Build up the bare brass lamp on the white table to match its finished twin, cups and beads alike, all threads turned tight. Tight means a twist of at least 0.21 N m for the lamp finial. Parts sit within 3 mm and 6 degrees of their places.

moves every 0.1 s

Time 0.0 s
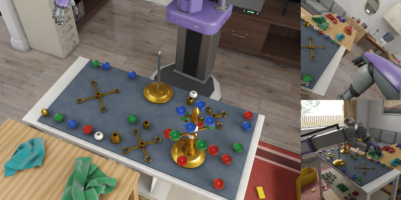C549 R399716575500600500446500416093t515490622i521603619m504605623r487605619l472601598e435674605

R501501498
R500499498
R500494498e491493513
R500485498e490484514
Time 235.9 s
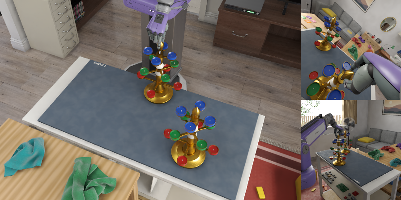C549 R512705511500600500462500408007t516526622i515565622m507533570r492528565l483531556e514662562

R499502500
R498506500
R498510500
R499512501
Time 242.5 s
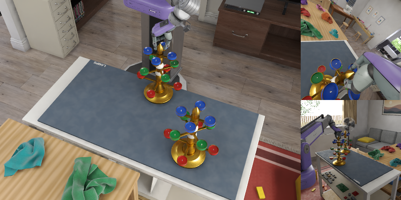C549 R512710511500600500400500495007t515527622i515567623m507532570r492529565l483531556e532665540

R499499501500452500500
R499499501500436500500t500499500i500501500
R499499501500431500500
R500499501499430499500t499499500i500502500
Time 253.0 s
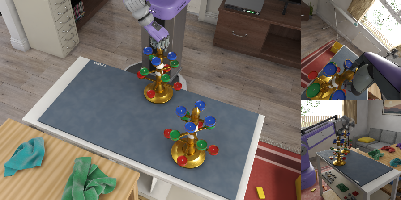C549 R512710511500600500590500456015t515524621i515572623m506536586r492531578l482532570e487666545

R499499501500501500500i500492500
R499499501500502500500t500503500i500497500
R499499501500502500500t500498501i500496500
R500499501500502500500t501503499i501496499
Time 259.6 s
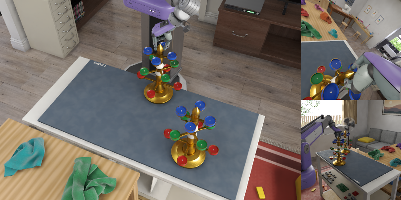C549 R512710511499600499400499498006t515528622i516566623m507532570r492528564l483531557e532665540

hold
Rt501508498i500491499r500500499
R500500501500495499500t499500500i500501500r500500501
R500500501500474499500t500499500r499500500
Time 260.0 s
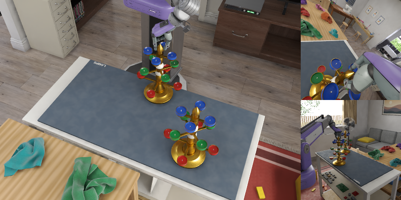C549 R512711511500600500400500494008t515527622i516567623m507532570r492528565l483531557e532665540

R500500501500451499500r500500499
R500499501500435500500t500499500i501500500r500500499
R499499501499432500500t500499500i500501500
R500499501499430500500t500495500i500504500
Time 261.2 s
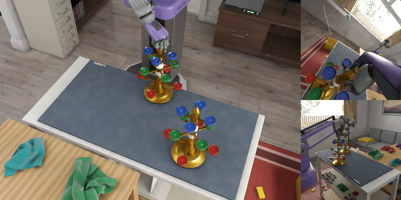C549 R512711511499600500585501448016t515523622i515572623m506534582r492531575l482531567e489666549

R499498501500478498500m500501503r500500502l500501502
R499499502m500501503r500500502l500501502
Rm500501503
Rl500501502
Rt500503500i500495500
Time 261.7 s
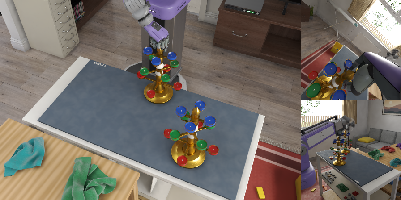C549 R512711511500600500590500457017t515523622i515572623m506536586r492531578l482531569e487666544

R500499501500501500500t500505500i500493499
R500499501500502500500
Rt499504500i500496500
R499499501500502500500t500503499i500498500
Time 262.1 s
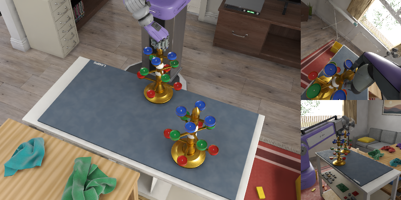C549 R512711511500600500590500455011t515526622i515567622m506536586r492531578l482532570e487666545

R499499501500502500500t501510497i501491499m500499497r500499497l501500498
R499499501500515501500t502516494i503484496m500498496r500499496l502499496
R499500501500537501500t502517495i503483496m500498496r500499496
R499499501500558501500t502519494i503481495m500498496r500499496l502499496
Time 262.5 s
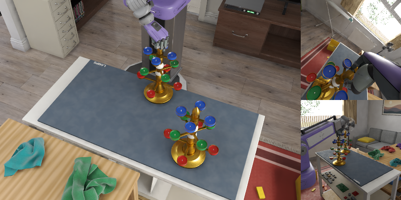C549 R512711511500600501579501439008t515527621i516566623m506535583r492531575l483531567e489666549

R499499501499567500500m500498496r500499496l501499496
R499499501499569500500m500499496r500499496l501499496
R499499501499568501500m500499496r500499496l501499496
R499499501499568501500m500499496r500499496l501500497
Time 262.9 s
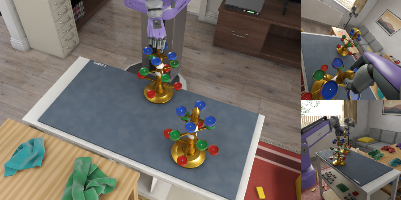C549 R512711511501600501516501401006t514528621i516566623m506533579r492529571l483530562e504666562

R499499501499568501500t504518494m501499496r500499496
R499499501500570501500m501499496r500499496l500501498
R499499501500569501500
R499499501501569501500m500500497r500500496l500501498
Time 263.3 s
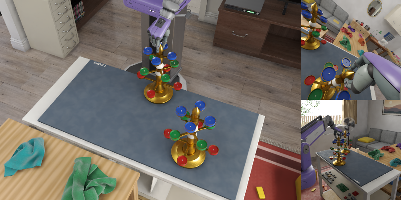C549 R512711511501600500427501432006t515528622i516566623m507532573r492528567l483530558e522666556

R499499501501569501500
R499499501501556501500
R500499501501533502500m500501498r499501498
R500499502501512501500
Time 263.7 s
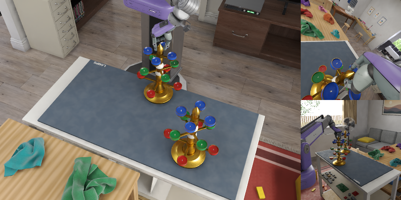C549 R512711511501600499400501493006t515528622i516566623m507532572r492528565l483531557e532665540

hold
hold
R499499501t501509497i500491498r500500499
R499499501500495500500t499500500i499500500r500499500
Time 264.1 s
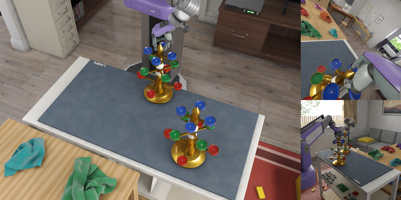C549 R512711511500600500400500498007t516528622i516566623m507533570r492529564l483531557e532666539

R499499501500474500500i500501500r500499500
R500499501500451499500t500499500r500500499
R500499502500435499500i501500500r500501500
R500499502499431500500t500499500i501501500
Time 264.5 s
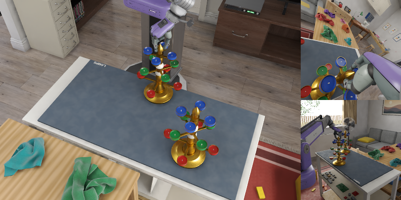C549 R512711511501600501414501450010t515526622i516569623m507533570r492529565l483531557e526666551

R499499501499431500500t500497500i501502500
R500499501499431500500i500502500r500500499
R499499501499430499500t500498500
R499499501498431499500t500499500i499501500m500501507r500500504l500500506
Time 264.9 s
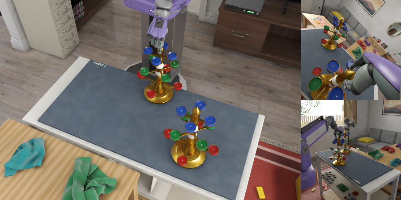C549 R512711511499600502484502401013t515524622i517571623m507533570r492529565l483531557e509666562

R499498500499431498500t500499500i499501500m499501511r499501507l500500505
R499498500499431498500i499501500m499502511r499501505l499501509
R499498500499430498500i499501500m499501506r500501503l499501506
R499499501499434498500m500501505r500501503l500501505
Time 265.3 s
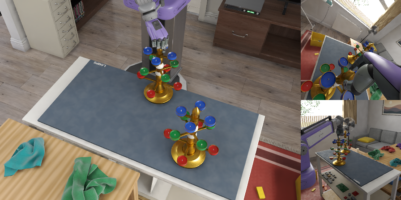C549 R512711511499600501557502418015t515523622i516572623m506534581r492530572l482531564e492666554

R499499501499455498500m500501503r500501503
R499498501500478499500m500501503r499501503l500501502
Rm500501503r500501503l500501502
R499499501m500501502l500501502
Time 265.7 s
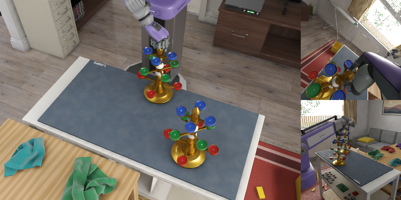C549 R512711511500600500590500457016t515523622i515572623m506535585r491531576l482532568e487666545

Rr500500502
Rl501500502
Rt500501500i500498500
Rt500504500i500495500
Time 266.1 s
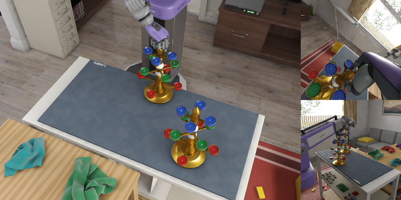C549 R512711511500600500590500457015t515523622i515571623m506536587r491531578l482532570e487666544

R499499501500501500500i500495500l500500501
R499499501500502500500t500504500i500494499
Rt499504500
R500499501500502500500t500503499i501495499r500500499
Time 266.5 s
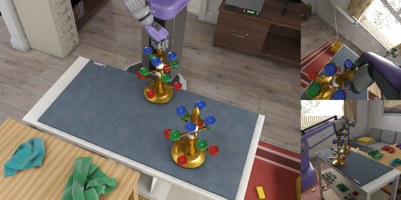C549 R512711511500600500589500455010t515526622i515567623m506536587r491531578l482532570e487666545

R500499501500506500500t501510497i502488498m500499497r500499496l501499497
R499499501500526500500t502517494i503482496m500498496
R499499501500548500500i502482496m500498496r500499496l502499496
R499499502500563500500m500498496r500499496l502500496
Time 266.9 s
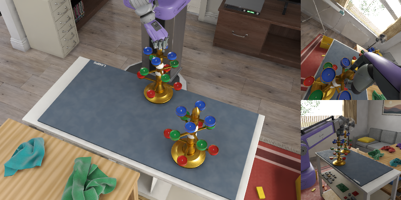C549 R512711511500600501565501424007t515528621i515566623m506534583r492530575l483531566e490666551

R499499501499568500500m500498496r500499496l502500496
R499499501499569501500m500499496r500499496l501499496
R499499501499569501500m500499496r500499496l501499496
R499499501499569501500m500499496r500499496l500499496
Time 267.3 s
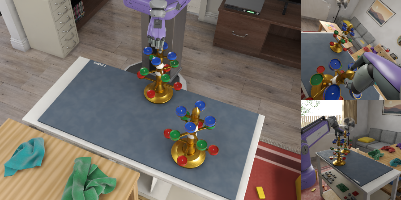C549 R512711511501600501484501401007t515528621i515566623m507533578r492529570l484530561e506667563

R499499501499569501500m500499496r500499496
R499499501500569501500t503516495m500499496r500499496l500500498
R499499501501569501500m500499496r500500496
R499499501501569501500
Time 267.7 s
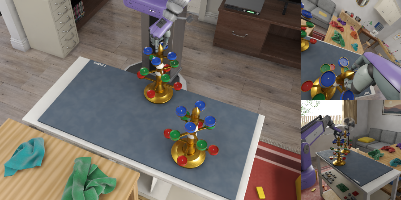C549 R512711511501600500413501450006t515528621i515566623m507532573r492528567l483530558e524666554

R500499502501565501500m500500497r500500497l500501499
R500499502501544501500
R500499501501521501500
Rm500501499r500501498
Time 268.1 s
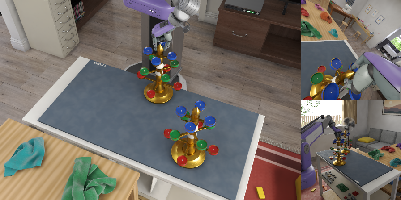C549 R512711511500600499400500497006t515528621i515566623m507532571r492528565l483531556e532666540

R500499501501501500500
hold
hold
R500499501500499500500t501508498i501491499
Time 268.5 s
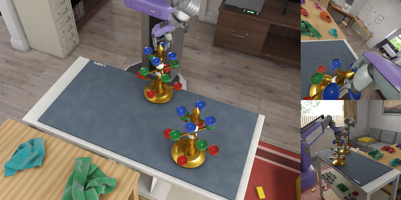C549 R512711511500600500400500498007t515528621i515566623m507533570r492529564l483531556e532666539

R500499501500495500500t500499500i500499500r500499500
R500499501500474499500i500501500r500499500
R500499501500451499500r499500500
R499499502500436500500t500499500i500501500r500501500
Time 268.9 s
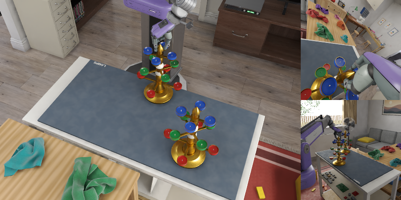C549 R512711511501600501409501460009t515526621i515569623m507533570r492528565l483531557e529666546

R499499502499431500500
R499499501499431500500t500496500i500503500
R500499501499431499500i500504500r500500499
R500499501499431499500t500498500i500503500
